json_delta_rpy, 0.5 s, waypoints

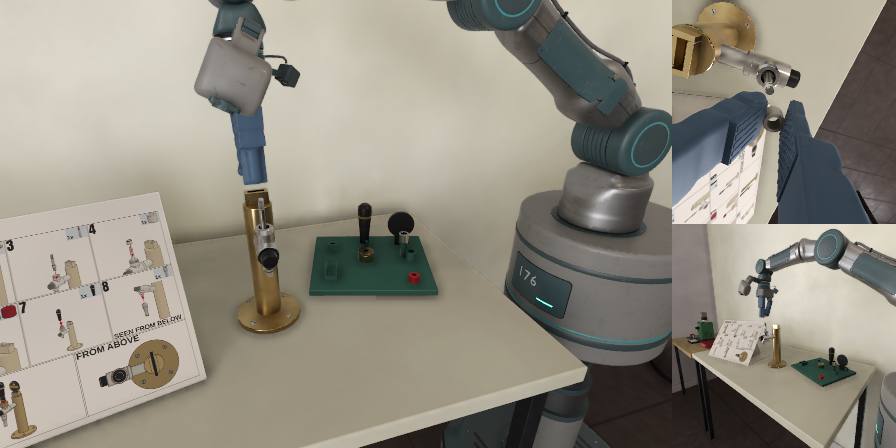R 737 -30 316, 1 12 -99, 0 99 12, 15. Base. Camera 823 519 497, -32 -84 -43, -93 36 -2

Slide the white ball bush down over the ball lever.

{"arm": {"position": {"x": -7.8, "y": -4.5, "z": -35.1}, "rotation": {"roll": 0.9, "pitch": 0.6, "yaw": 0.0}, "grip": 0.13}, "base": {"forward": 0.0, "left": -0.1, "turn_left": 0.0}}
